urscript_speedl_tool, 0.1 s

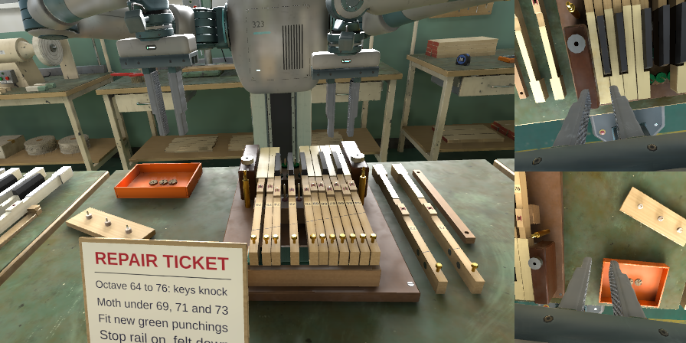R -178 203 608, 0 100 0, -99 0 16, 28. L 168 260 689, 0 100 0, -100 0 7, 31. Camera 372, -3 45 89, 100 7 0

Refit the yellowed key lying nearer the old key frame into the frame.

speedl(in_tool([-0.002, -0.003, -0.001, 0.00, 0.00, 0.00]), a=5) # right
rq_move(200) # right
speedl(in_tool([-0.002, -0.195, 0.107, 0.00, 0.00, 0.00]), a=5) # left
rq_move(194) # left
